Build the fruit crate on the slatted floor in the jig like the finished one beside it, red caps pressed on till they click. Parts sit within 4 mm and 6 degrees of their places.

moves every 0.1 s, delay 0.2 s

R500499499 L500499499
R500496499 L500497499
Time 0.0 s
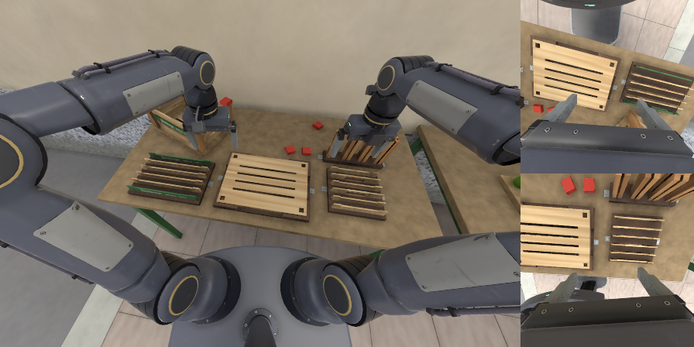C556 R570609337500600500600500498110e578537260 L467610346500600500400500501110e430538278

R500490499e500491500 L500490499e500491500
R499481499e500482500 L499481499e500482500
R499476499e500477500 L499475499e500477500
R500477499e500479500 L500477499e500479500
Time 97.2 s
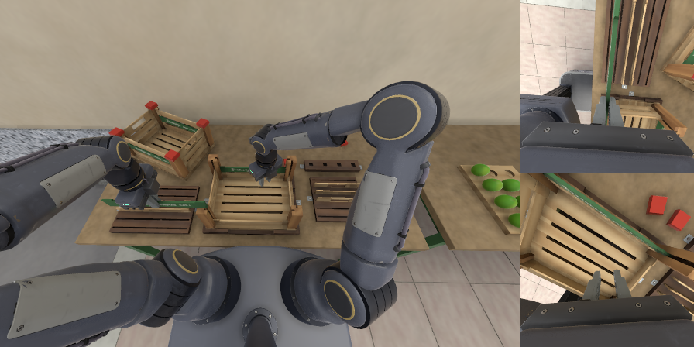C556 R508657342500600500579500561023e554550305 L425632309498600500502500600005e435534242

R557506503500480500500 L557504501500500500500e482502513
R556507503500481500500 L557505502
R555506503500481500500 L556505502
R555506502500480499500 L555505502501501499500
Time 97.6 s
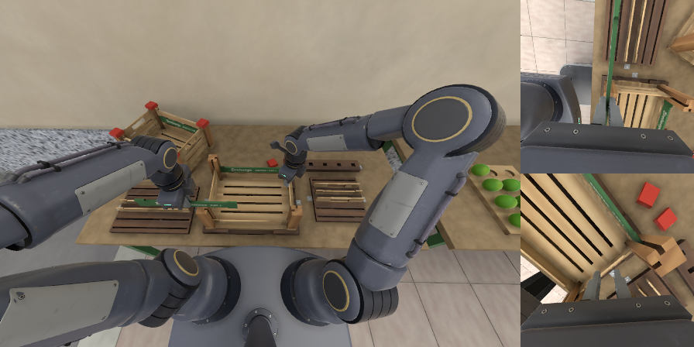C556 R532660344499600500559500581023e570549301 L448633309497600500502501600005e432535244

R556506503500480499500 L556505502
R554506503500481500500 L555505502
R555506503500481500500 L554505502500499500500
R555506502501481500500 L547505500
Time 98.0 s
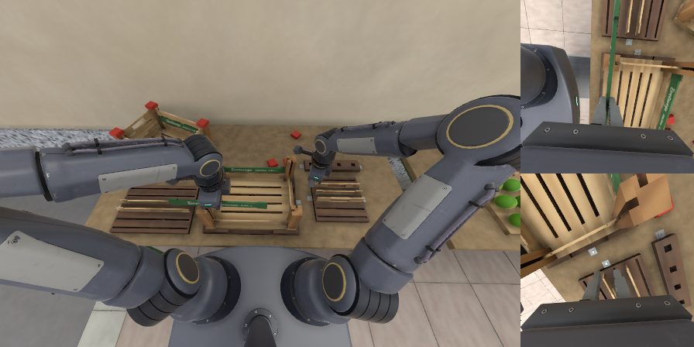C556 R555663345500600500534501594023e583551296 L472636310497600500503500600005e415541268

R550505502501482500500 L536506499
R537503501500486499500 L523507499
R523502501500491499500 L513507500
R510501501 L505506500
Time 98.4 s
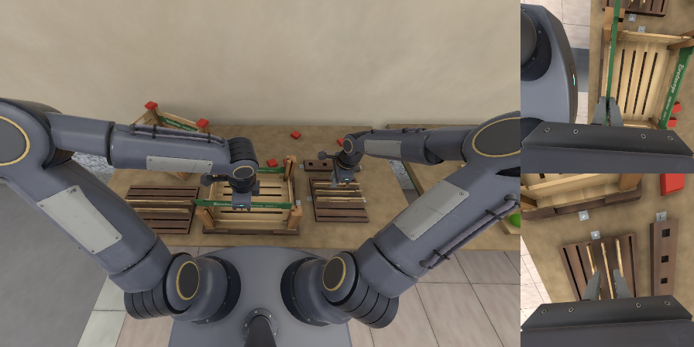C556 R577666346499600500508500600023e592553291 L489638310496600500502500600005e420548294

L501503499
L499501499
R499499499 L499500499
hold
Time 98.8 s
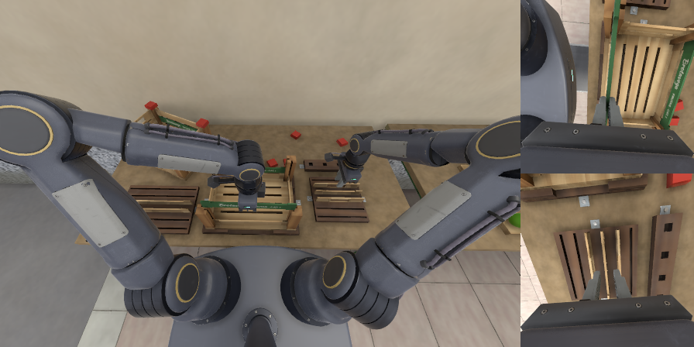C556 R581666347500600500502500600023e595555290 L492641310497600500502500600005e424549299

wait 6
R498499499 L498500499
hold
hold
hold
hold
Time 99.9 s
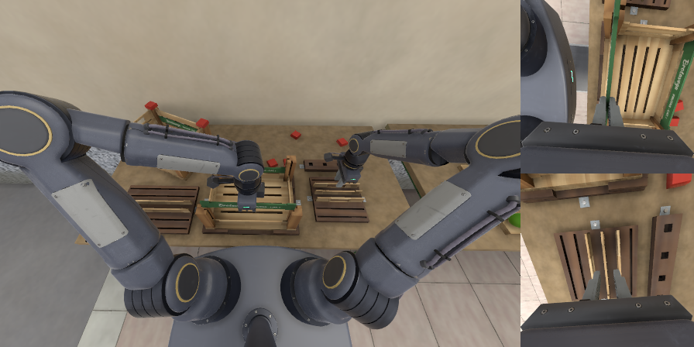C556 R581666347500600500503500600023e594554290 L491641310497600500502500600005e423549299

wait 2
L499501499
L498503498
L498505498e499504506
L499505499
L501504499
